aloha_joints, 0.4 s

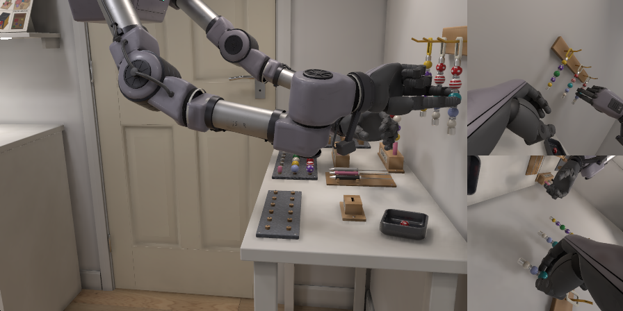R joints 24 25 54 -57 42 -13, 699 -401 241, 99 -17 0, 17 99 0, 12, tips 15 32 124, 21 59 125, 5 59 125, -12 43 56, -28 40 51. L joints 42 -17 26 101 -43 -51, 619 -186 142, 0 -98 -19, -95 6 -29, 21, tips 15 -29 125, 22 -65 126, 5 -65 125, -12 -65 122, -32 -65 109. Torso joints 621. Base. Camera 481 -1140 338, -17 95 -25, 99 17 -2
[0.737, -0.304, 0.459, 1.760, -0.754, -0.899, 0.22, 0.015, -0.029, 0.125, 0.022, -0.065, 0.126, 0.005, -0.065, 0.125, -0.012, -0.065, 0.122, -0.032, -0.065, 0.109, 0.421, 0.440, 0.942, -0.999, 0.741, -0.229, 0.12, 0.015, 0.032, 0.124, 0.021, 0.059, 0.125, 0.005, 0.059, 0.125, -0.012, 0.043, 0.056, -0.028, 0.040, 0.051, 0.621, 0.000, 0.000, 0.000]

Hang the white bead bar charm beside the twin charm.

[0.735, -0.304, 0.461, 1.759, -0.754, -0.897, 0.21, 0.015, -0.030, 0.124, 0.022, -0.065, 0.125, 0.005, -0.065, 0.125, -0.013, -0.065, 0.122, -0.032, -0.065, 0.109, 0.420, 0.440, 0.942, -0.999, 0.741, -0.228, 0.15, 0.015, 0.030, 0.124, 0.021, 0.060, 0.126, 0.005, 0.060, 0.125, -0.012, 0.043, 0.056, -0.027, 0.040, 0.051, 0.621, 0.000, 0.000, 0.000]
